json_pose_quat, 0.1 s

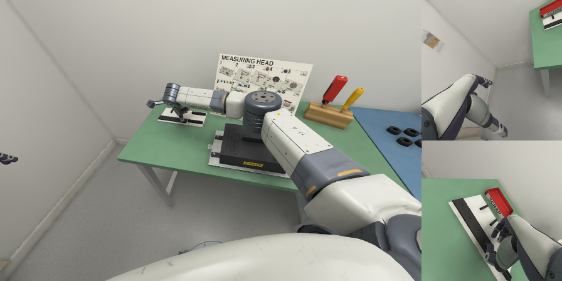R 722 -4 25, 0 -13 -99, 100 -5 0, 6, tips 17 32 106, 18 62 108, 7 43 74, -10 40 66, -22 39 59. L 395 455 188, 0 1 -100, -98 -20 0, 96, tips 15 12 123, 23 -106 124, 7 -106 126, -10 -41 66, -22 -39 59. Base. Head -13 49. Camera 126 -17 508, 64 -15 -76, -23 -97 0
{"right": {"position": [0.722, -0.004, 0.025], "rotation": [0.046, 0.724, 0.687, -0.046], "gripper": 0.006, "thumb": [0.017, 0.032, 0.106], "index": [0.018, 0.062, 0.108], "middle": [0.007, 0.043, 0.074], "ring": [-0.010, 0.040, 0.066], "little": [-0.022, 0.039, 0.059]}, "left": {"position": [0.395, 0.455, 0.188], "rotation": [0.003, -0.776, 0.631, 0.003], "gripper": 0.096, "thumb": [0.015, 0.012, 0.123], "index": [0.023, -0.106, 0.124], "middle": [0.007, -0.106, 0.126], "ring": [-0.010, -0.041, 0.066], "little": [-0.022, -0.039, 0.059]}, "base": [0.000, 0.000, 0.000], "head": [-0.228, 0.856]}

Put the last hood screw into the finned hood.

{"right": {"position": [0.722, -0.005, 0.018], "rotation": [0.054, 0.725, 0.684, -0.056], "thumb": [0.017, 0.032, 0.107], "middle": [0.006, 0.043, 0.073], "little": [-0.021, 0.039, 0.059]}, "left": {"little": [-0.021, -0.039, 0.059]}}
